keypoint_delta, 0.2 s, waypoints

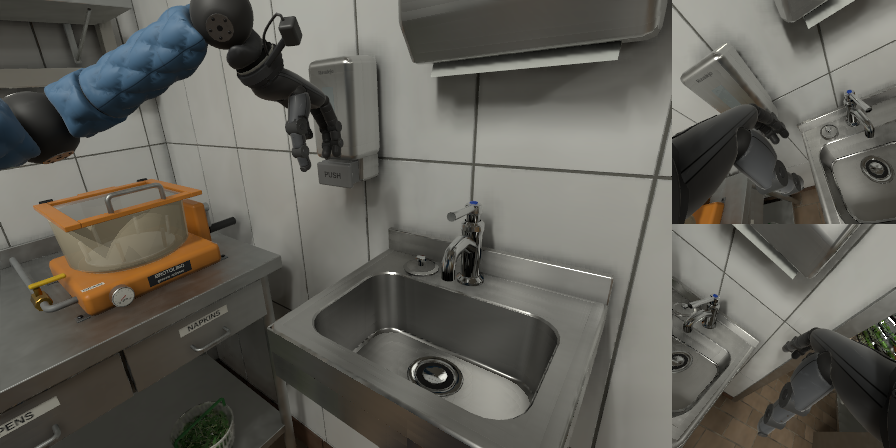R 280 64 276, 0 100 0, 66 0 75, 96, tips 17 -13 122, 29 106 124, 6 107 125, -18 107 121. L -35 93 563, 14 99 -3, -49 4 -87, 60, tips 17 -7 124, 27 -83 125, 6 -85 125, -13 -40 67. Camera 1316, -3 35 94, 100 8 0

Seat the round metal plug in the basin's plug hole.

R499500500501499500501499500 L524540511536497517502496487t500489500i499511500m500512500r500500500
